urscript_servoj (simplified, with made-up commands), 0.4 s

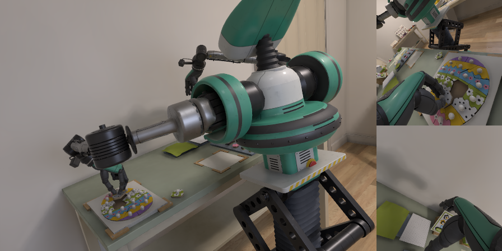R joints 106 25 -78 83 -115 86 -124, 604 -48 1122, 0 0 -100, 100 0 0, 96, tips 15 -12 123, 21 106 124, 4 106 125, -13 107 122, -28 104 102. L joints 67 84 -71 79 121 -97 -117, 365 478 897, -1 2 -100, 37 93 1, 6, tips 15 -35 124, 24 -56 125, 7 -57 125, -10 -41 61, -21 -40 55. Torso joints 254. Base. Camera -553 618 1354, 85 -44 -28, -50 -85 -17
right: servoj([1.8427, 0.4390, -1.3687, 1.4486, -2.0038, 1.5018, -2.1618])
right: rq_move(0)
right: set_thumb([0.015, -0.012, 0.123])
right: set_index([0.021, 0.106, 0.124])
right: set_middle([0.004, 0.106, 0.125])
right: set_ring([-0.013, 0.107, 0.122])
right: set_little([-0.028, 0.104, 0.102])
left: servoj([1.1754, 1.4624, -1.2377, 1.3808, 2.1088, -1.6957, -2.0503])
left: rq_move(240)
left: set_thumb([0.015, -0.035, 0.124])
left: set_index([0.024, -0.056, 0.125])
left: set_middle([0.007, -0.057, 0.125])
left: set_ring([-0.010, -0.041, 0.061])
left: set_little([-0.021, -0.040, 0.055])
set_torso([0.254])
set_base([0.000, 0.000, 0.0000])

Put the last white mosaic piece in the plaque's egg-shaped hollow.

left: servoj([1.1675, 1.4471, -1.2421, 1.3566, 2.1180, -1.7041, -2.0588])
left: rq_move(255)
left: set_thumb([0.015, -0.039, 0.123])
left: set_index([0.023, -0.054, 0.125])
left: set_middle([0.007, -0.054, 0.124])
left: set_little([-0.021, -0.040, 0.056])
set_base([0.000, 0.000, 0.0003])
